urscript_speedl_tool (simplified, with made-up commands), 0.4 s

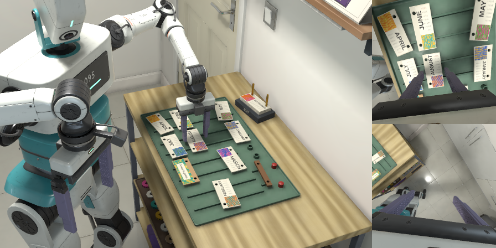R -197 744 693, 0 100 0, -41 0 -91, 128. L 38 1112 1368, 0 100 0, 95 0 30, 68. Base. Camera 1149, 0 61 79, 100 0 0

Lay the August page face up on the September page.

right: speedl(in_tool([0.000, 0.000, 0.000, 0.00, 0.00, 0.00]), a=5)
right: rq_move(0)
left: speedl(in_tool([-0.001, 0.001, 0.031, 0.00, 0.00, 0.00]), a=5)
left: rq_move(119)
set_base([0.000, 0.000, 0.000])
